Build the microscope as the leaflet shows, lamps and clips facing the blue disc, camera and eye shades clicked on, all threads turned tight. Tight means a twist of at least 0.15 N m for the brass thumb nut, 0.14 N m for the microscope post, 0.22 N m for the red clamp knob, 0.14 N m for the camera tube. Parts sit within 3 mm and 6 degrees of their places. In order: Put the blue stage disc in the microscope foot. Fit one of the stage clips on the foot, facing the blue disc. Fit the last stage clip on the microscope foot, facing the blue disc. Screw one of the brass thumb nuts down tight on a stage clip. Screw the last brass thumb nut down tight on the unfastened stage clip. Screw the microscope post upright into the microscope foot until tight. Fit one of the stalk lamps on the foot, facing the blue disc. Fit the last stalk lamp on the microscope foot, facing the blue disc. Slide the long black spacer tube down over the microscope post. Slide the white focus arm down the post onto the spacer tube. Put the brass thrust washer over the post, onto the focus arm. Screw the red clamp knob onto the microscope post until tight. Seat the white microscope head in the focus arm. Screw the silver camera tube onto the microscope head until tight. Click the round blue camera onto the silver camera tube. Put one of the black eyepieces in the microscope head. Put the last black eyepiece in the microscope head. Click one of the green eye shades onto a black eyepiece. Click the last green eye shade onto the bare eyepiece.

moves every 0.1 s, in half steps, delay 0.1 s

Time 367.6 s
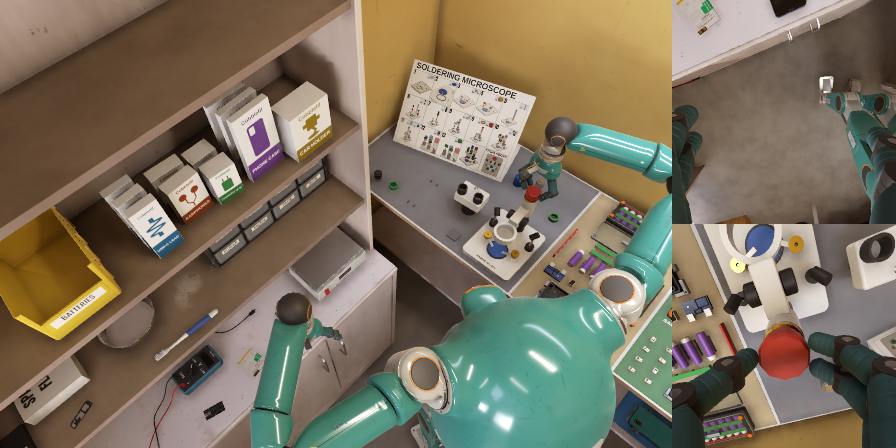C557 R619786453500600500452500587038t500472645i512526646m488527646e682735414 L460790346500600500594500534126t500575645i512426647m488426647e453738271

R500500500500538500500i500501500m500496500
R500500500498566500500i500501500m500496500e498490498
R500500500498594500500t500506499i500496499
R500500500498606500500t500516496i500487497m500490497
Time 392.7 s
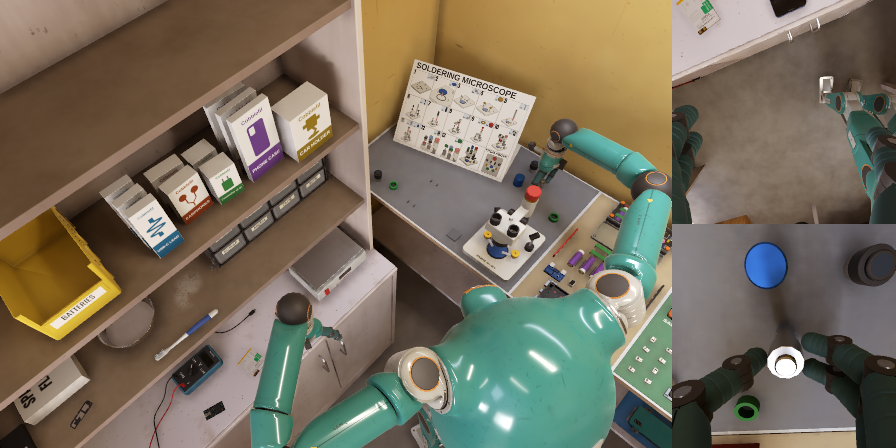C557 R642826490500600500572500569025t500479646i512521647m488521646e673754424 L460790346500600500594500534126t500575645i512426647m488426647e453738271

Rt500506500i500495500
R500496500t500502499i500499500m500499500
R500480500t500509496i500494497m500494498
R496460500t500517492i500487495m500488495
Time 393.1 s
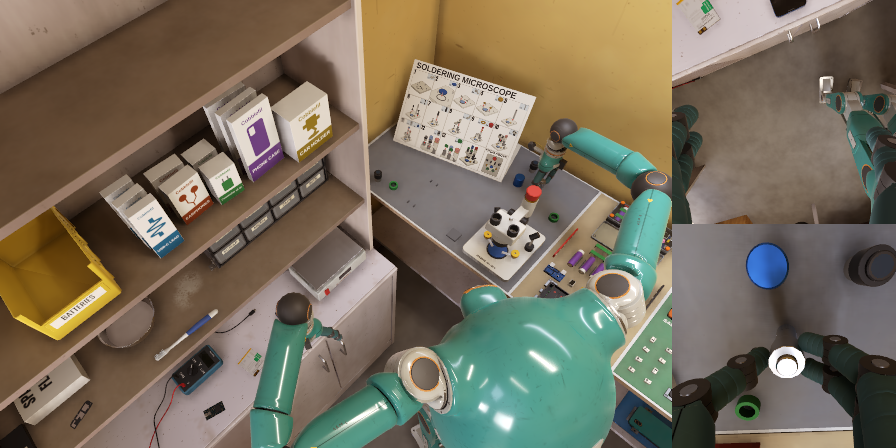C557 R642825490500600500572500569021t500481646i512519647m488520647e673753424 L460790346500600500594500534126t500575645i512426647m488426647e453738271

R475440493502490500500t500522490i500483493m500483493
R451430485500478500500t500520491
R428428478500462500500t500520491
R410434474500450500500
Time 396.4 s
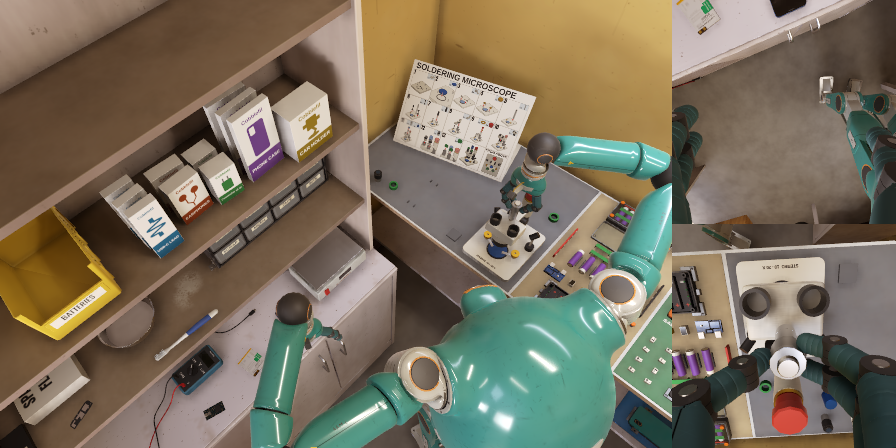C557 R602781437499600502431498572018t500483645i512518646m488519646e675734419 L460790346500600500594500534126t500575645i512426647m488426647e453738271

R500508500
R500510500
R500510500
R500508500
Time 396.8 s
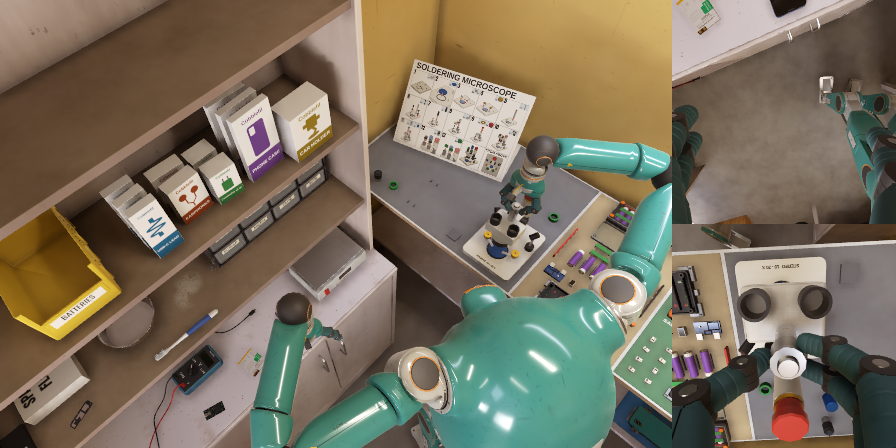C557 R602783437499600502431498572018t500483645i512518646m488519646e675734419 L460790346500600500594500534126t500575645i512426647m488426647e453738271

hold
hold
R502504500500506500500t500521490i500482493m500482493
R502504500500514500500t500523489i500481493m500481492
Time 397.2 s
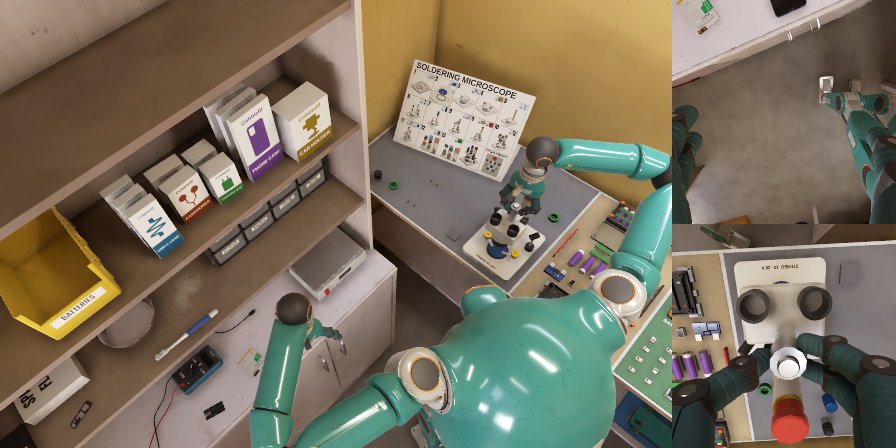C557 R602783437499600502431497572018t500483645i512518646m488519646e675734419 L460790346500600500594500534126t500575645i512426647m488426647e453738271

R500504500498526500500m500480492
R500504500498542498500
R500504502498572498500
R498504502498600498500
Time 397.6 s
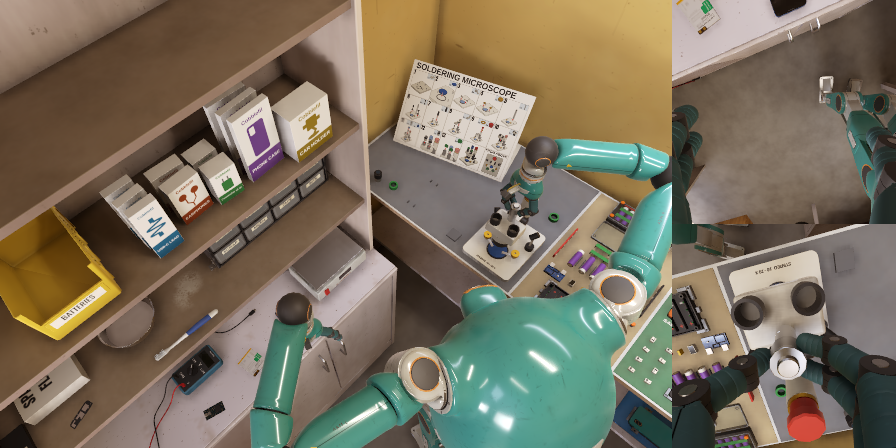C557 R602783437499600502451498587018t500483645i512517646m488518646e675734420 L460790346500600500594500534126t500575645i512426647m488426647e453738271

R498504502498616498500e494490501
R500506502500616498500
R500506504500616498500
R500504504498618498500e492488501
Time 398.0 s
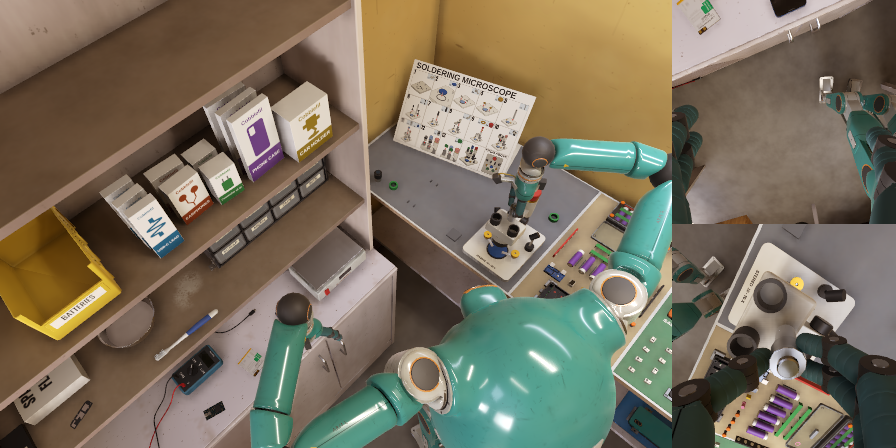C557 R601783437501600503532497595018t500483645i512517646m488518646e673732420 L460790346500600500594500534126t500575645i512426647m488426647e453738271

R499504506498618500500
R501506506498618500500
R502506504498618498500
R502506504498616498500e498490498
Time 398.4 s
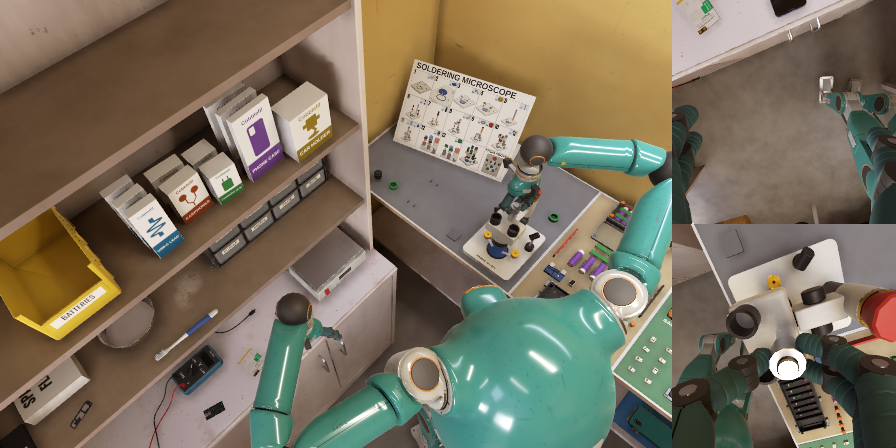C557 R601783437502600500593498537018t500483645i512517646m488518646e672730420 L460790346500600500594500534126t500575645i512426647m488426647e453738271

R504506504498616498500
R505504507498618498500
R506504505498618498500
R506506503498618498500e505488492
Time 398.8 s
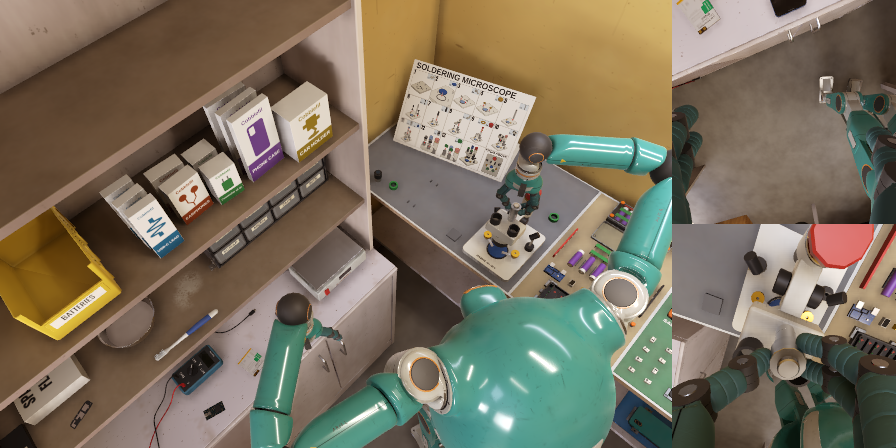C557 R601783438502600498589497454017t500483645i512517646m488518646e672728420 L460790346500600500594500534126t500575645i512426647m488426647e453738271

R506506503498618498500
R506504503498618498500
R506504501498618498500
R506504501498618498500
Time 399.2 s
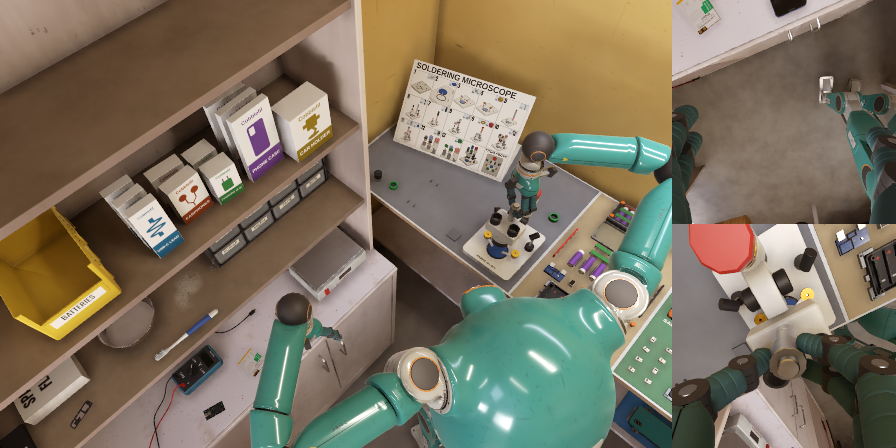C557 R602783438500600497522497402017t500483645i512517646m488518646e673726418 L460790346500600500594500534126t500575645i512426647m488426647e453738271

R506504499498616498500e507486489
R504504498500616498500
R504504496498618498500
R504504498498618500500
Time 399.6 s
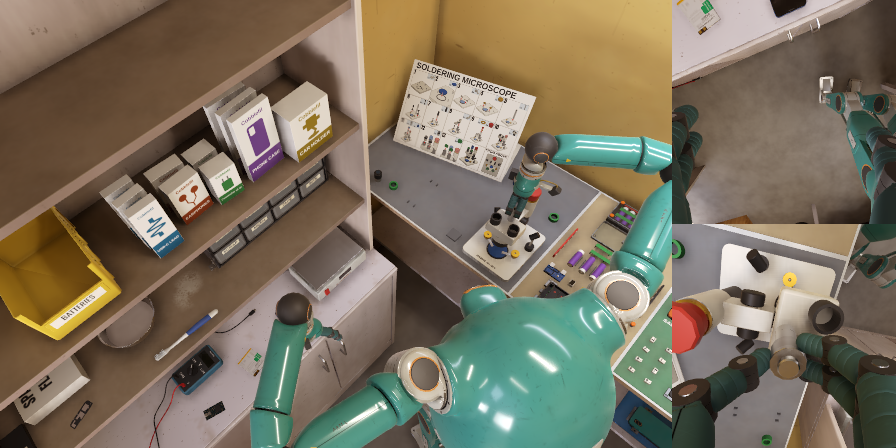C557 R602784438498600499440498420018t500483645i512517646m488518646e674724416 L460790346500600500594500534126t500575645i512426647m488426647e453738271

R504504498498616500500
R502504498498608498500
R502504498498570498500
R502504500500526500500
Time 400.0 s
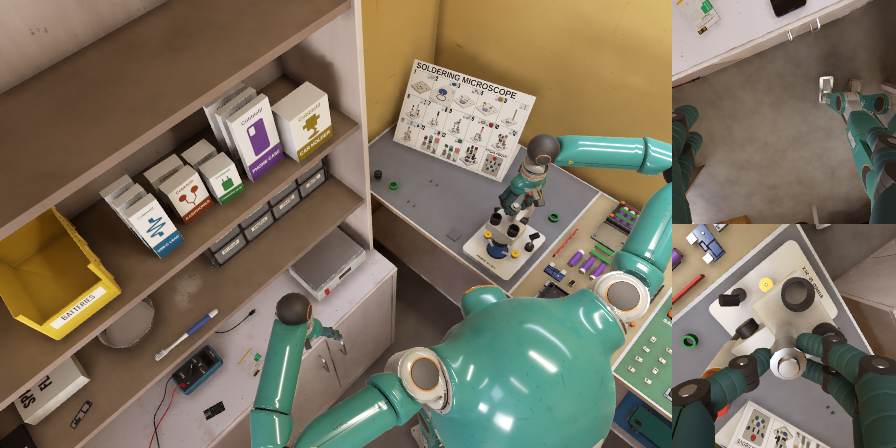C557 R603784437497600500401498487018t500483645i512518646m488518646e675723415 L460790346500600500594500534126t500575645i512426647m488426647e453738271

R502504500
hold
R500500500
hold
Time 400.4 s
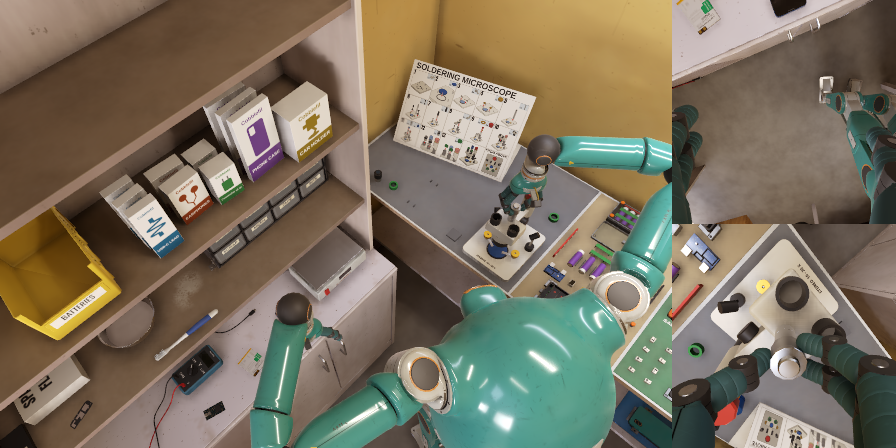C557 R602784437497600501400497492018t500483645i512518646m488519646e675723415 L460790346500600500594500534126t500575645i512426647m488426647e453738271

hold
hold
R502502500500498500500t500519491i500483493m500483493
R502504500500496500500t500508497i500493498m500492498
R502504502500492500500t500499500i500501500m500501500
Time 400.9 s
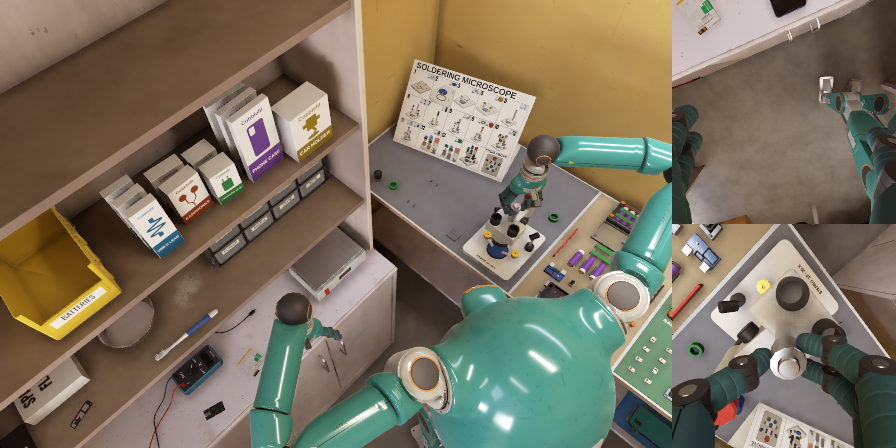C557 R602784437497600500400497491018t500483645i512518646m488519646e675723415 L460790346500600500594500534126t500575645i512426647m488426647e453738271

R502504502500486500500t500498500i500502500m500502500
R502504502500476500500t500497500i500503500m500503500
R502504502500462500500t500496500i500503500m500503500
R502502502500432500500m500503500
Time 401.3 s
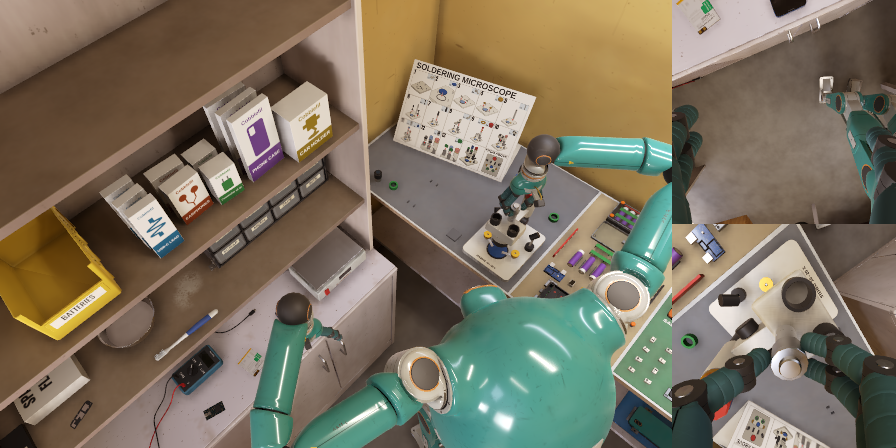C557 R603784437497600500403497477024t500480645i512521647m488522646e675723415 L460790346500600500594500534126t500575645i512426647m488426647e453738271

R500500502502402500500i500502500
R498500502502388500500i500501500e491504507
R496500502502386500500t500499500
R496498502502384500500t500498500m500499500
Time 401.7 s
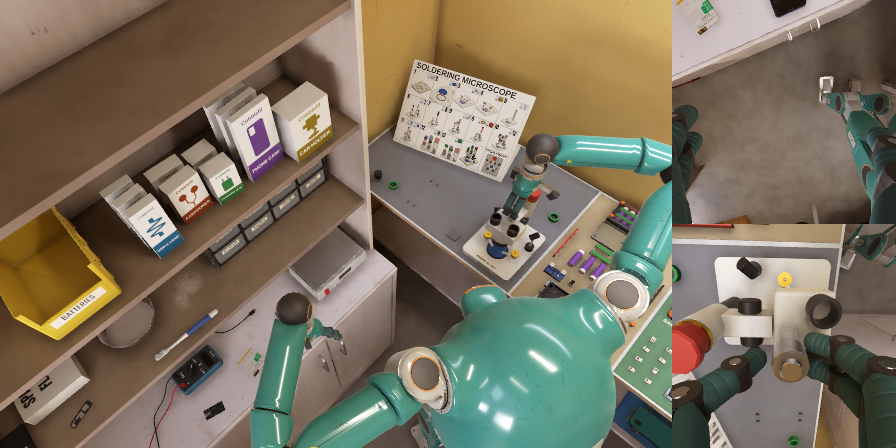C557 R603784438498600499442498419029t500478645i512524647m488524646e675725416 L460790346500600500594500534126t500575645i512426647m488426647e453738271

R498498500502386500500
R498500500502384500500
R498500500502384500500e498504504
R498500500504386502500t500499500
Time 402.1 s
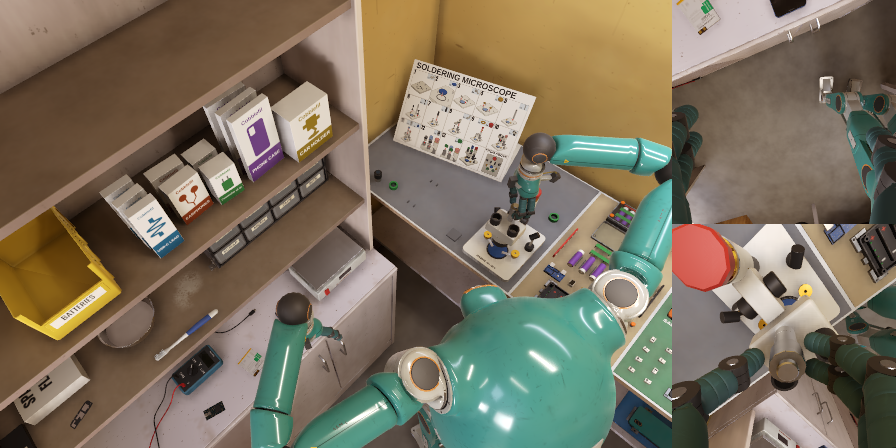C557 R602784438500600499524499403030t500476645i512524647m488523646e673727418 L460790346500600500594500534126t500575645i512426647m488426647e453738271

R498498498504386502500m500501501
R500500498502386502500
R500500498500384502500e500504502
R500500500502386500500
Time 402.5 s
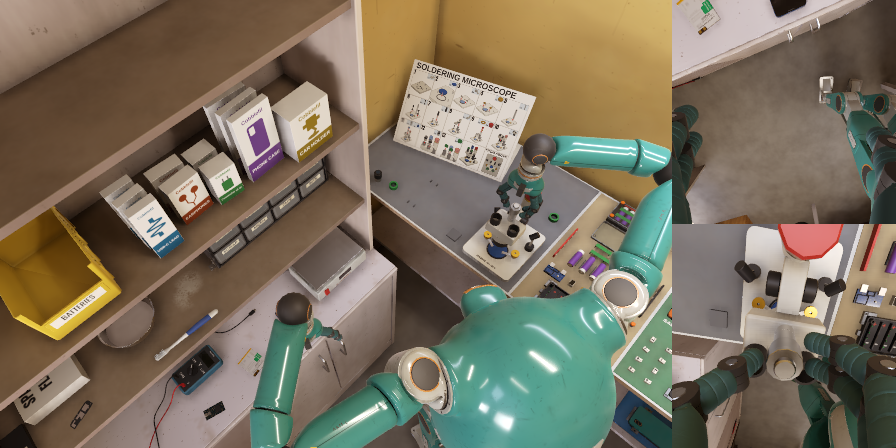C557 R602784437500600500589500454032t500475645i512524647m488524647e674729418 L460790346500600500594500534126t500575645i512426647m488426647e453738271

R500500500502384502500
R500500498502384502500
R500500498502386502500
R500500498500386500500e502506502
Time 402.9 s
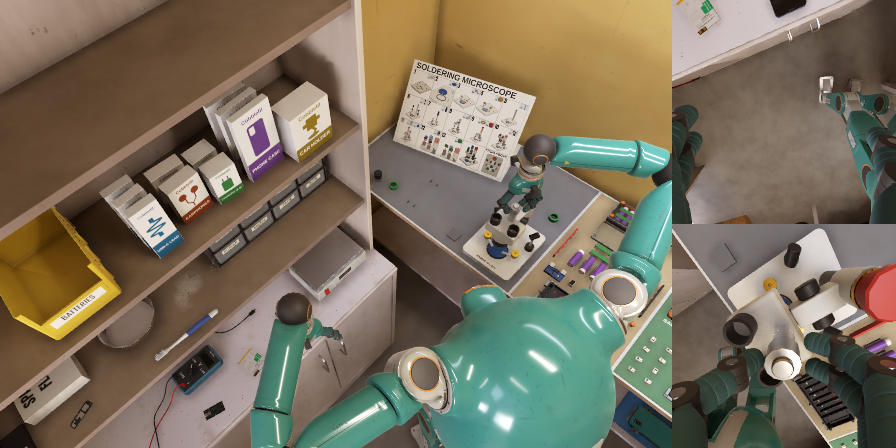C557 R602784437500600500593500537032t500475645i512524647m488524647e674731419 L460790346500600500594500534126t500575645i512426647m488426647e453738271

R500502500500386500500
R500500500502386502500
R502500500502386502500
R502500500502386500500e502508502
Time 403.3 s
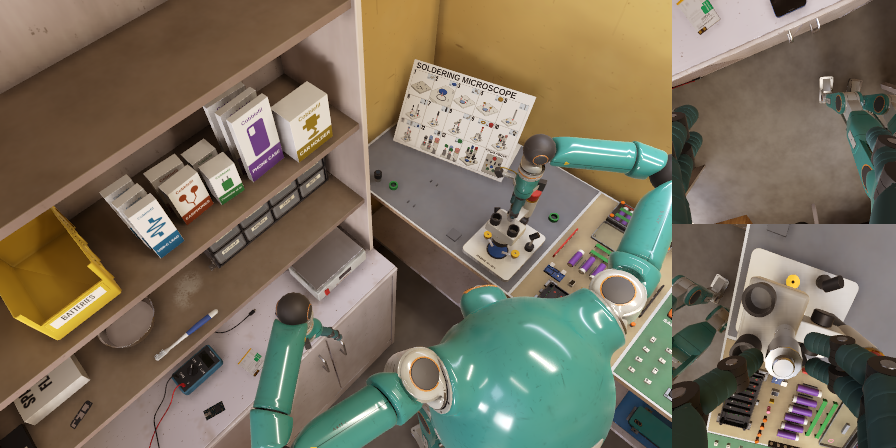C557 R602784437500600500533500594032t500475645i512524647m488524647e674733420 L460790346500600500594500534126t500575645i512426647m488426647e453738271

R502502500500384500500
R500500500500384502500e500506502
R500500500502386502500
R502500500502386502500
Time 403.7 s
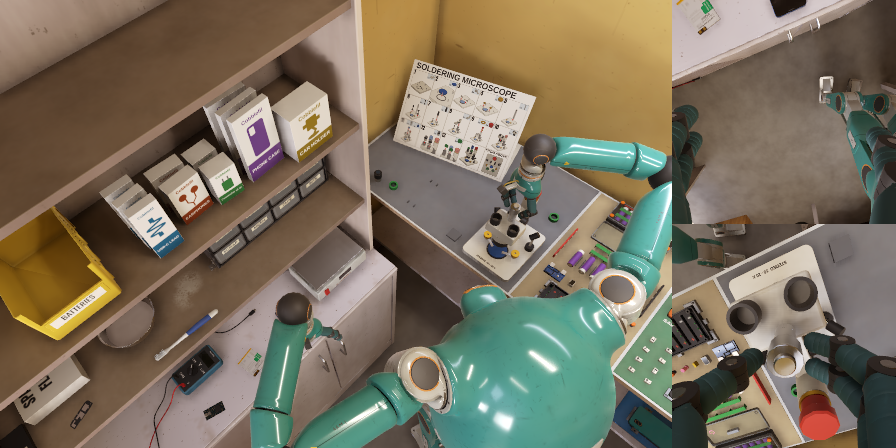C557 R602784437500600500450500587032t500475645i512524647m488524647e674735420 L460790346500600500594500534126t500575645i512426647m488426647e453738271

R502500500500394502500
R500500500500432500500
hold
hold
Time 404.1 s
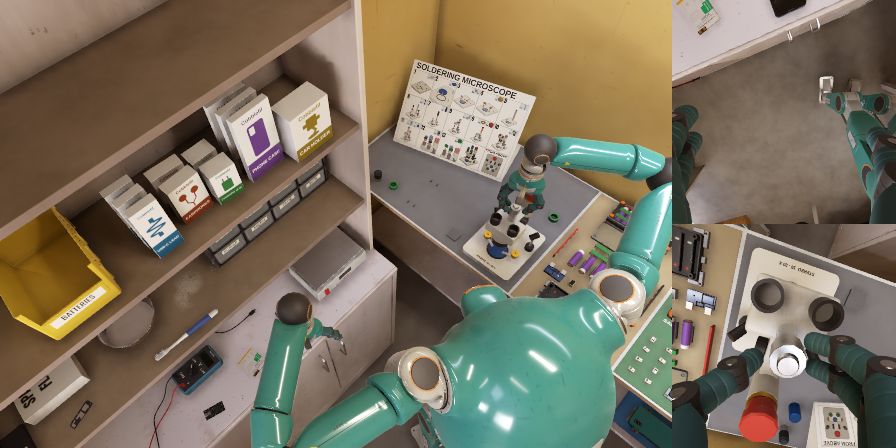C557 R602784437500600500409500541032t500475645i512524647m488524647e674737421 L460790346500600500594500534126t500575645i512426647m488426647e453738271

hold
R500498500500502500500t500504501i500495500m500493500
R498498502500504502500e502492496
R498498502500508502500t500504500i500495500m500493499
R500498500500514500500t500506500i500495500m500493499
